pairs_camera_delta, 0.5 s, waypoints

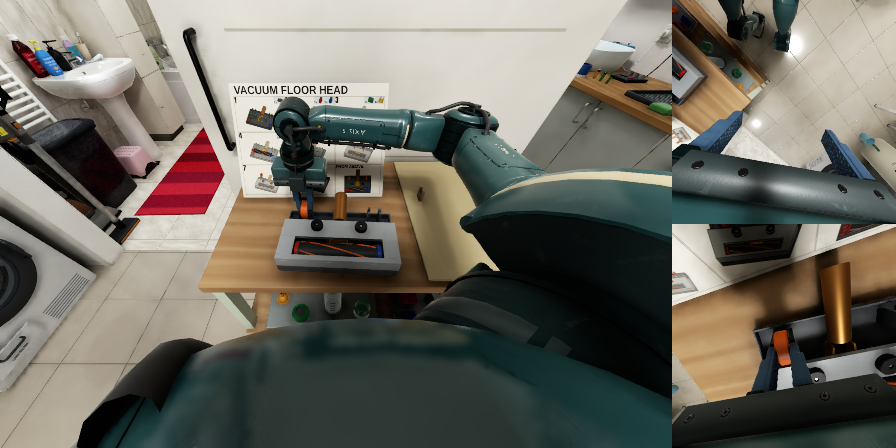R -78 -50 559, 0 65 76, 100 5 -3, 17. L -357 30 159, 0 66 75, -82 42 -37, 110. Base. Head -34 49. Camera 1300, 0 -66 -75

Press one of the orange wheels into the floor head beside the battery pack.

R: position x=+1 y=-2 z=-2 rotation rx=-0.1 ry=+0.0 rz=-0.2 grip=-8 | L: position x=+0 y=+0 z=-1 rotation rx=+0.1 ry=+0.0 rz=+0.0 | base forward=+0 left=+0 turn_left=+0.0 | head pan=+0.1 tilt=+0.0
